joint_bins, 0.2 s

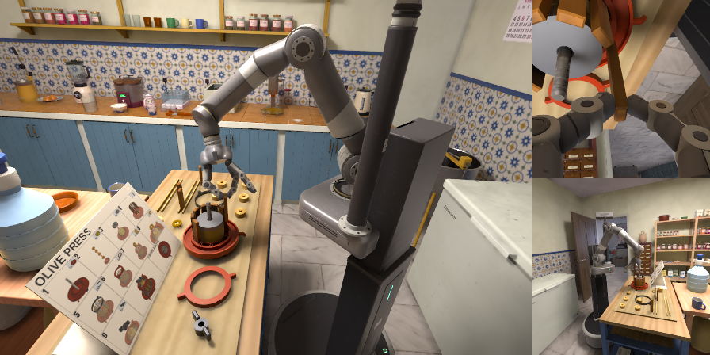R joints -45 25 -10 106 -1 83 118, 358 327 228, -44 6 -90, -45 -88 16, 6, tips 0 -16 175, 30 95 177, 0 13 177, -30 99 175. Torso joints 808. Base. Camera -355 738 758, 66 -56 -49, -63 -77 3

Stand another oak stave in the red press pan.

129 136 129 131 136 116 127 0 128 128 128 128 128 128 128 128 128 128 128 128 128 128 128 128
